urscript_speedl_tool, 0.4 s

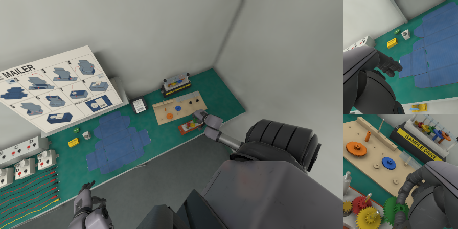R 184 832 281, -4 100 -4, -43 2 90, 2, tips 15 32 108, 22 55 110, 5 45 62, -12 43 56, -28 40 51. L -397 723 -166, 0 100 0, 74 0 -67, 96, tips 15 12 123, 26 -105 124, 5 -106 125, -16 -106 122, -40 -102 103. Base. Camera 1729, 0 93 36, 100 0 0

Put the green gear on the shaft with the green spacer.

speedl(in_tool([-0.001, 0.000, 0.010, 0.00, 0.00, 0.00]), a=5) # right
rq_move(255) # right
set_thumb([0.000, 0.000, 0.000]) # right
set_index([0.000, 0.000, 0.000]) # right
set_middle([0.000, 0.000, 0.000]) # right
set_ring([0.000, 0.000, 0.000]) # right
set_little([0.000, 0.000, 0.000]) # right
speedl(in_tool([0.000, 0.000, 0.000, 0.00, 0.00, 0.00]), a=5) # left
rq_move(0) # left
set_thumb([0.000, 0.000, 0.000]) # left
set_index([0.000, 0.000, 0.000]) # left
set_middle([0.000, 0.000, 0.000]) # left
set_ring([0.000, 0.000, 0.000]) # left
set_little([0.000, 0.000, 0.000]) # left
set_base([0.000, 0.000, 0.000])
